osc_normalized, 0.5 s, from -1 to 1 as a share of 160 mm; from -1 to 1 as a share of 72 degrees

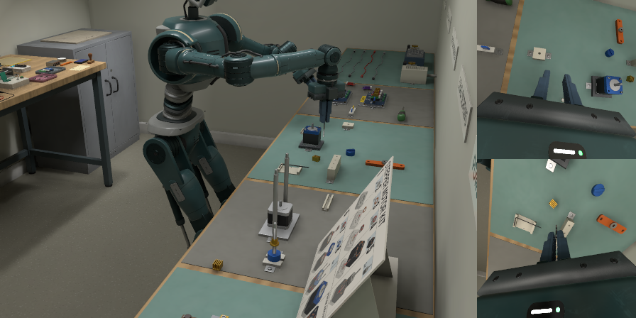R 560 -163 166, 0 0 -100, 78 63 0, 5. L 473 198 148, 67 -6 -74, -10 -100 0, 26. Base. Camera 820 -1769 714, -30 87 -40, 94 33 0

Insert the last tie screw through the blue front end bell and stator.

[-0.262, 0.542, 0.000, -0.001, 0.002, 0.701, 1.00, 0.000, 0.000, 0.000, 0.000, 0.000, 0.000, 0.52, 0.000, 0.000, 0.000]
